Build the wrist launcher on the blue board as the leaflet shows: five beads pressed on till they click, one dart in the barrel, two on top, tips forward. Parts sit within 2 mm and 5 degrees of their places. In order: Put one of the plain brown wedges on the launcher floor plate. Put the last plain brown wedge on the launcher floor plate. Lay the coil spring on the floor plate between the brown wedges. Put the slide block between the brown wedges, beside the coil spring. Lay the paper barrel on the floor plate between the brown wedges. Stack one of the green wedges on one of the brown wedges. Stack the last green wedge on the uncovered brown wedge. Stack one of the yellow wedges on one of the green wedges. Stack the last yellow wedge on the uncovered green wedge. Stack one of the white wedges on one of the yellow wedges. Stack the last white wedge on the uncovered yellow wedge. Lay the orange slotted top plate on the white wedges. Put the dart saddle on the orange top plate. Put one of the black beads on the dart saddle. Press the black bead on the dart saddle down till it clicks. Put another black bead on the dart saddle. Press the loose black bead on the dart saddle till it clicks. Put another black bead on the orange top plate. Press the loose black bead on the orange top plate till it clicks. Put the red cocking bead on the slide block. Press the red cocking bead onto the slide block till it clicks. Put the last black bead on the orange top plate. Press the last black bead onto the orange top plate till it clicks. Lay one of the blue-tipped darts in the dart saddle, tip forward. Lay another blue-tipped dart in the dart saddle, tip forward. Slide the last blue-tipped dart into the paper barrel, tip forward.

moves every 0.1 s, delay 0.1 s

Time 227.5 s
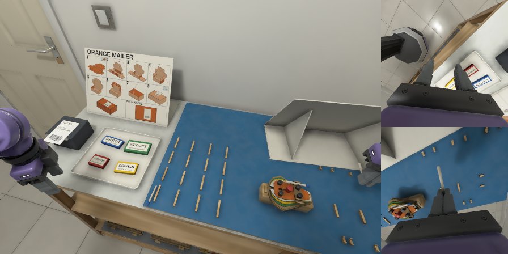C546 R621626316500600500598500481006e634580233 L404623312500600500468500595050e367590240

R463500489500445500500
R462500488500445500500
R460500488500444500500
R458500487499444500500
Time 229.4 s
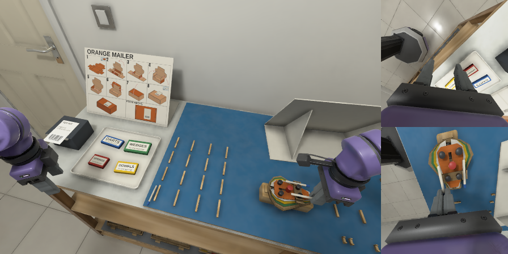C546 R585630305500600500523500597006e634575236 L404623312500600500468500595050e367590240

R499523500500500504500
R500521500501500503500
R500513500
R500507499501500501510
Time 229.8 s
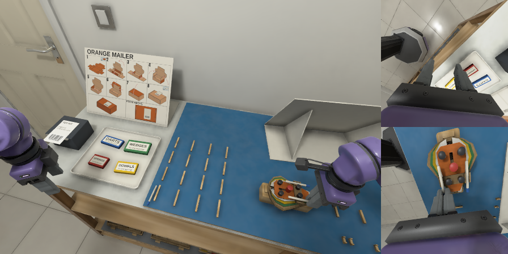C546 R585636305496600501523500597006e634578235 L404623312500600500468500595050e367590240

R500502499500500500508
R500500500
hold
hold
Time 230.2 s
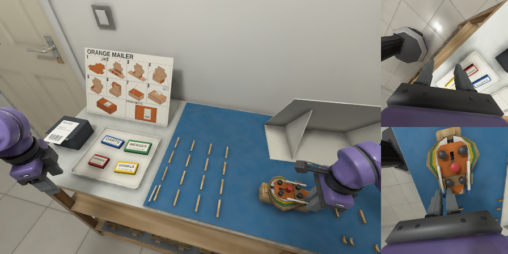C546 R585637305496600501523500597014e634578235 L404623312500600500468500595050e367590240

hold
R500500500500500500486
hold
hold
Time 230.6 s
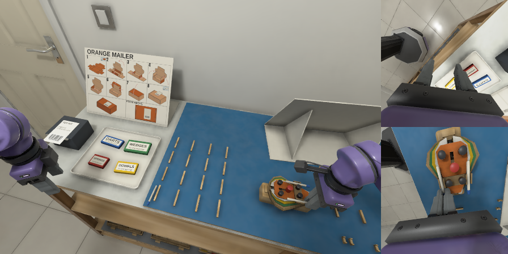C546 R585637305496600501523500597006e634578235 L404623312500600500468500595050e367590240

hold
hold
R500499500
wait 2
R499499500
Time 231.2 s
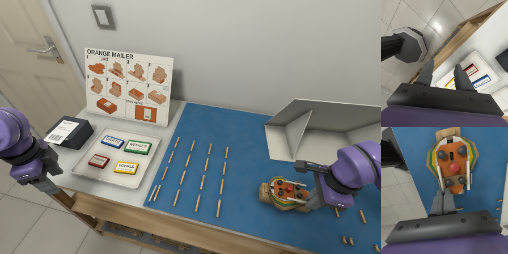C546 R585637305496600501523500597006e634578235 L404623312500600500468500595050e367590240

R499500500
hold
R500501500
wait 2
R500500500500500500510
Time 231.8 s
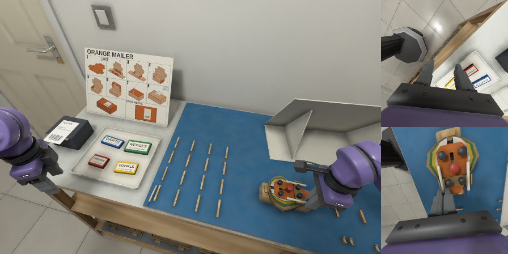C546 R585637305496600501523500597006e634577235 L404623312500600500468500595050e367590240

R500500500500500500508
hold
hold
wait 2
R501486500
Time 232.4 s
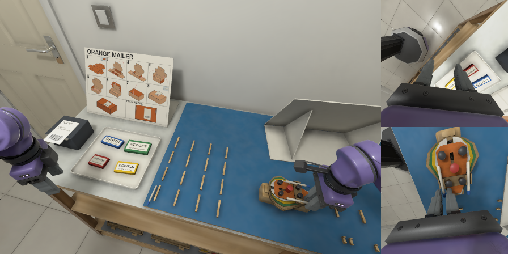C546 R585637305496600501523500597014e634577235 L404623312500600500468500595050e367590240

R498474500500501500500
R484469501500504500500
R465476501500508500500
R447486502499513499500
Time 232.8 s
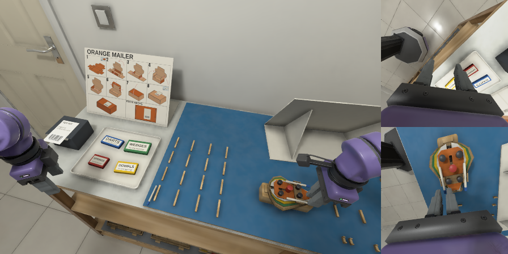C546 R579629305496600501528500596014e634573238 L404623312500600500468500595050e367590240

R435494502499518500504
R428499502499522500500
R426502502499525501500
R425502501499528501500
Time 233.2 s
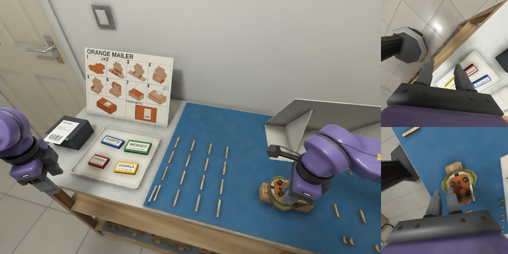C546 R559628306498600501548500588018e626554257 L404623312500600500468500595050e367590240

R425502501499530501500
R425502502499532501500
R425502502499533501500
R425502502499533501500
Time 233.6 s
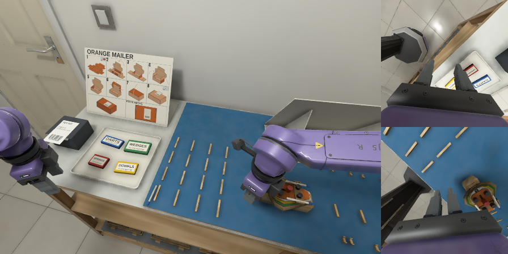C546 R532628306499600500579501562018e609546278 L404623312500600500468500595050e367590240

R425502501500533501500
R425502501500534501500
R425501502500534501500
R426501502499533501500
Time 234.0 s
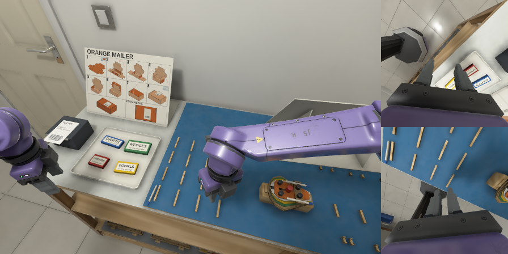C546 R510629306499600500595501532018e588545292 L404623312500600500468500595050e367590240

R426501502499532500500
R426503502499530500500
R426505502500528500500
R428512502500526500500
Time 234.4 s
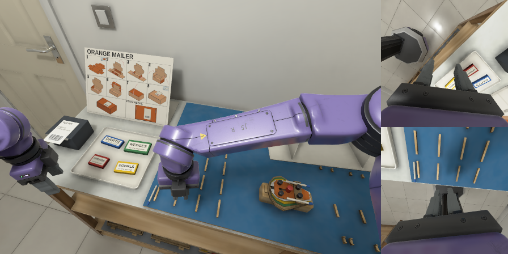C546 R486629307500600498600500497018e565548299 L404623312500600500468500595050e367590240

R433521502501523500500
R444533501501519501500
R458540501501514501500
R476532501
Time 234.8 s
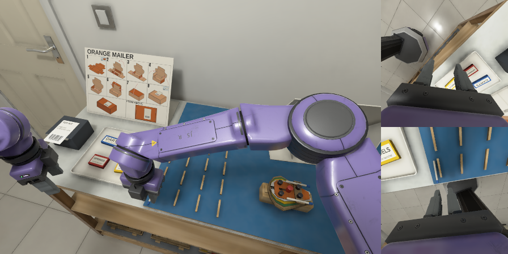C546 R466638307500600499597499474018e545556300 L404623312500600500468500595050e367590240

hold
hold
R500501500
hold
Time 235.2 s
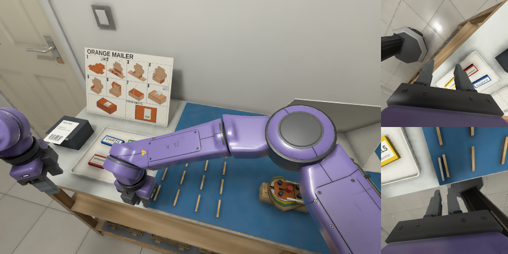C546 R463643307500600499596500471018e542559300 L404623312500600500468500595050e367590240

hold
hold
R501509502500500500496
R502517504
R503524505
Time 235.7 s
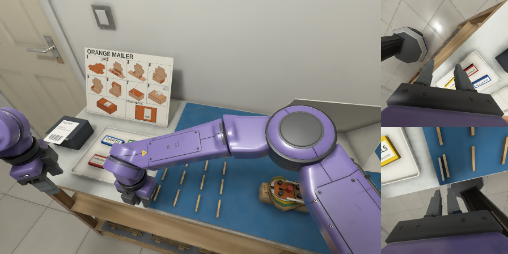C546 R463644307500600499596500471014e542561300 L404623312500600500468500595050e367590240

R502524505500501500500
R501523503
R501519501
R500512500
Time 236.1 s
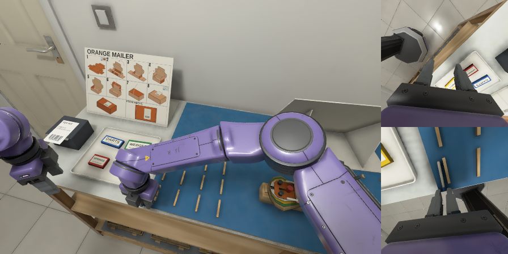C546 R464653309500600499596500471014e541565301 L404623312500600500468500595050e367590240

hold
hold
hold
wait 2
R501500499
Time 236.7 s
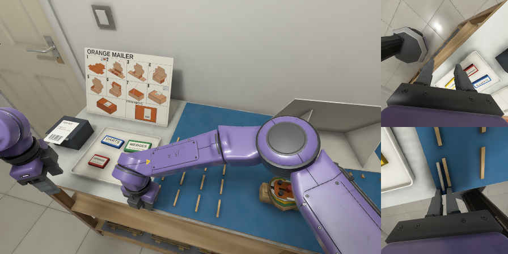C546 R464654309500600499596500471014e541566301 L404623312500600500468500595050e367590240

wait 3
R500500500
hold
hold
R500500500500500500486
hold
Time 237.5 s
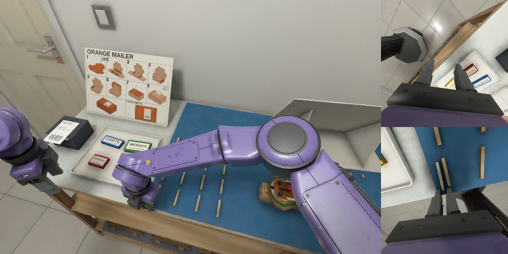C546 R464654309500600499596500471012e541566301 L404623312500600500468500595050e367590240

hold
hold
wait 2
R500493499
R502484500500499500500
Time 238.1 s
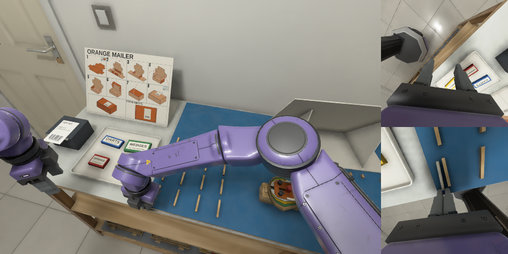C546 R464654309500600499596500471006e541566301 L404623312500600500468500595050e367590240

R511468500500497500500
R522456500500494500500
R534449499499490500500
R544450498499487500500
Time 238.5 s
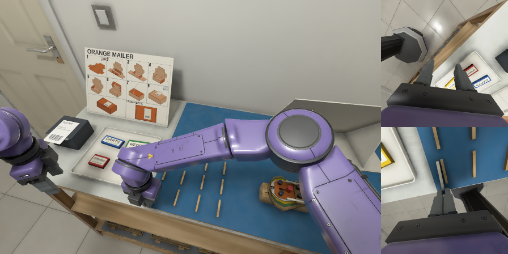C546 R468644309500600499597500474006e549558301 L404623312500600500468500595050e367590240

R554458498499484500500
R561468498500481500500
R567481498500479499500
R570490498500478499500
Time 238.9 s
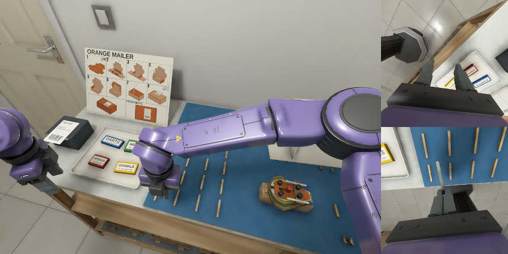C546 R486630308499600499600501493006e568549299 L404623312500600500468500595050e367590240

R571497497499477499500
R571499497499476499500e562491475
R571501497500475499500
R571500498500474499500
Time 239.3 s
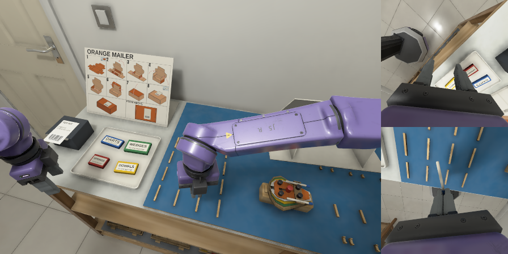C546 R509629308499600499598501519006e590546292 L404623312500600500468500595050e367590240

R572500498500474499500
R572500498500473499500
R572501498500473499500
R572501498500473499500
